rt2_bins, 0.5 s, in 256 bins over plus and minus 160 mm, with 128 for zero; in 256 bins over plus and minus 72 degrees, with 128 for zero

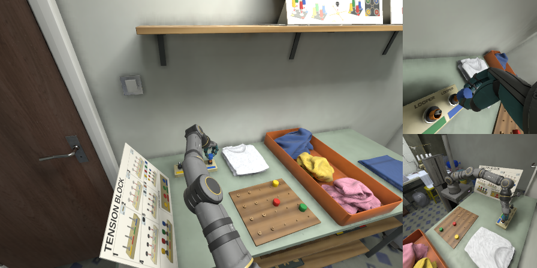R 667 -92 893, 0 0 -100, 35 -94 0, 21, tips 12 22 104, 20 55 105, 5 56 105. Base. Camera 26 135 1483, 80 -22 -56, -27 -96 0

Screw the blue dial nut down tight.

0 129 128 128 129 128 158 177 128 116 131 129 135 130 128 136 131 128 128 128
